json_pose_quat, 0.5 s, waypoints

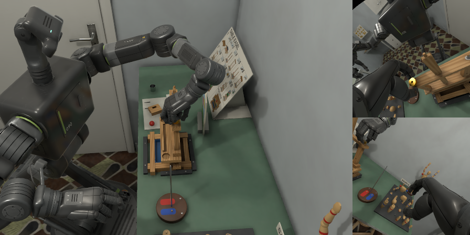R 372 -314 310, 38 18 -91, 82 38 42, 46, tips 15 16 124, 24 77 125, 6 77 125, -10 40 66, -21 39 59. L 442 75 294, 1 1 -100, 89 45 1, 30, tips 15 -24 124, 24 -70 125, 7 -70 125, -10 -41 64, -22 -39 58. Base. Camera 647 -621 1021, -20 68 -71, 96 28 0
{"right": {"position": [0.372, -0.314, 0.310], "rotation": [0.117, 0.524, 0.824, 0.182], "gripper": 0.046, "thumb": [0.015, 0.016, 0.124], "index": [0.024, 0.077, 0.125], "middle": [0.006, 0.077, 0.125], "ring": [-0.010, 0.040, 0.066], "little": [-0.021, 0.039, 0.059]}, "left": {"position": [0.442, 0.075, 0.294], "rotation": [0.003, 0.526, 0.851, 0.007], "gripper": 0.030, "thumb": [0.015, -0.024, 0.124], "index": [0.024, -0.070, 0.125], "middle": [0.007, -0.070, 0.125], "ring": [-0.010, -0.041, 0.064], "little": [-0.022, -0.039, 0.058]}, "base": [0.000, 0.000, 0.000]}

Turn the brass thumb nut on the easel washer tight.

{"right": {"position": [0.372, -0.313, 0.311], "rotation": [0.118, 0.524, 0.824, 0.182]}, "left": {"position": [0.440, 0.072, 0.294], "rotation": [0.005, -0.006, 1.000, 0.002], "gripper": 0.031, "thumb": [0.015, -0.025, 0.124], "index": [0.024, -0.069, 0.125], "ring": [-0.010, -0.040, 0.066], "little": [-0.021, -0.039, 0.059]}}
